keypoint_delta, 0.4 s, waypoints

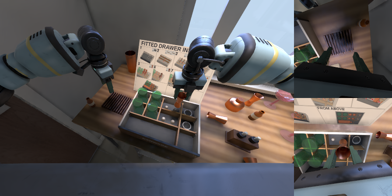R 159 353 287, 0 100 1, 100 0 -8, 40. L -196 345 346, -6 100 -1, -65 -3 76, 67. Base. Head 0 52. Camera 494, 0 79 62, 100 0 0

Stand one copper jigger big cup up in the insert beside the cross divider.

R502528501536499497458500504 L500500500
